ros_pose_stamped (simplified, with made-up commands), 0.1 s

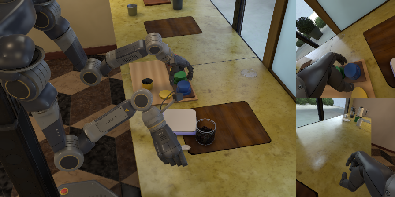R 501 -298 99, 41 5 -91, 9 -100 -1, 12, tips 17 28 106, 18 66 108, 6 43 75, -10 40 66, -21 39 59. L 597 147 83, 2 -1 -100, -95 -31 -1, 72, tips 15 -3 124, 24 -90 126, 6 -90 125, -10 -40 65, -21 -39 59. Base. Camera 332 -929 887, 8 77 -63, 99 -14 -5
right_pose: {position: {x: 0.5010, y: -0.2978, z: 0.0985}, orientation: {x: -0.976, y: -0.045, z: -0.212, w: 0.015}}
right_gripper: {position: 0.0119}
right_thumb: {thumb_x: 0.0170, thumb_y: 0.0279, thumb_z: 0.1061}
right_index: {index_x: 0.0179, index_y: 0.0660, index_z: 0.1083}
right_middle: {middle_x: 0.0063, middle_y: 0.0435, middle_z: 0.0746}
right_ring: {ring_x: -0.0095, ring_y: 0.0403, ring_z: 0.0659}
right_little: {little_x: -0.0213, little_y: 0.0390, little_z: 0.0594}
left_pose: {position: {x: 0.5969, y: 0.1475, z: 0.0828}, orientation: {x: -0.809, y: 0.588, z: -0.009, w: 0.000}}
left_gripper: {position: 0.0715}
left_thumb: {thumb_x: 0.0146, thumb_y: -0.0032, thumb_z: 0.1243}
left_index: {index_x: 0.0242, index_y: -0.0898, index_z: 0.1256}
left_middle: {middle_x: 0.0064, middle_y: -0.0897, middle_z: 0.1254}
left_ring: {ring_x: -0.0099, ring_y: -0.0404, ring_z: 0.0654}
left_little: {little_x: -0.0213, little_y: -0.0393, little_z: 0.0594}
base: {forward: 0.0000, left: 0.0000, turn_left: 0.000}

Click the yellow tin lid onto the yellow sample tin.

right_pose: {position: {x: 0.5007, y: -0.2979, z: 0.0986}, orientation: {x: -0.976, y: -0.045, z: -0.212, w: 0.015}}
right_thumb: {thumb_x: 0.0174, thumb_y: 0.0277, thumb_z: 0.1062}
right_index: {index_x: 0.0181, index_y: 0.0654, index_z: 0.1082}
right_middle: {middle_x: 0.0064, middle_y: 0.0430, middle_z: 0.0749}
right_ring: {ring_x: -0.0096, ring_y: 0.0405, ring_z: 0.0659}
right_little: {little_x: -0.0207, little_y: 0.0390, little_z: 0.0590}
left_pose: {position: {x: 0.5794, y: 0.1456, z: 0.0912}, orientation: {x: -0.857, y: 0.515, z: -0.005, w: 0.001}}
left_gripper: {position: 0.0717}
left_thumb: {thumb_x: 0.0147, thumb_y: -0.0040, thumb_z: 0.1243}
left_index: {index_x: 0.0242, index_y: -0.0892, index_z: 0.1256}
left_middle: {middle_x: 0.0063, middle_y: -0.0891, middle_z: 0.1254}
left_ring: {ring_x: -0.0099, ring_y: -0.0402, ring_z: 0.0653}
left_little: {little_x: -0.0217, little_y: -0.0394, little_z: 0.0594}
